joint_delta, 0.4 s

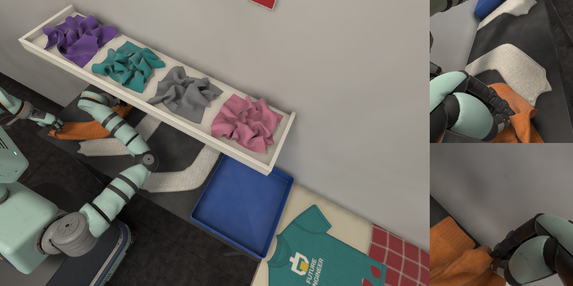R joints 97 30 -51 95 79 -122 111, 629 11 898, 14 0 -99, 99 0 14, 0, tips 11 39 102, 17 44 104, 4 47 105. L joints 62 77 -15 144 119 -90 50, 397 151 898, 0 -1 -100, -54 84 -1, 0, tips 10 -42 101, 18 -45 105, 4 -47 106. Torso joints 100. Base. Camera 228 -551 1776, 45 11 -89, 45 -88 12

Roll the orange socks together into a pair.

R496447488407461562450500t505522488i499484492m500491495 L378499547478456527404500t506481489i499518490m500511494 B500500500
